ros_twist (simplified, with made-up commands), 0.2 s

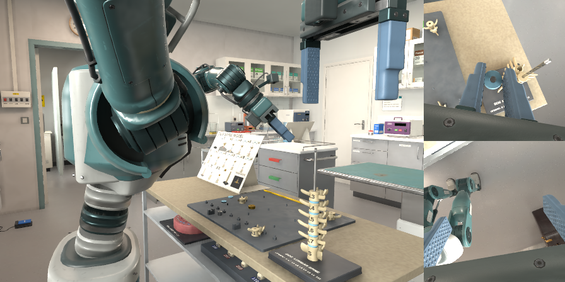R 257 -384 1255, 0 0 -100, 0 -100 0, 110. L 426 -2 1168, 68 -21 -71, -30 -95 0, 22. Base. Camera -1 -672 1233, 31 95 -10, 95 -31 -1

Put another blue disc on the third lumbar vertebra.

right_twist: {linear: {x: 0.000, y: 0.000, z: 0.000}, angular: {x: 0.00, y: 0.00, z: 0.00}}
right_gripper: {position: 0.110}
left_twist: {linear: {x: -0.005, y: -0.182, z: 0.020}, angular: {x: 0.02, y: 0.01, z: -0.70}}
left_gripper: {position: 0.019}
cmd_vel: {linear: {x: 0.000, y: 0.000}, angular: {z: 0.00}}
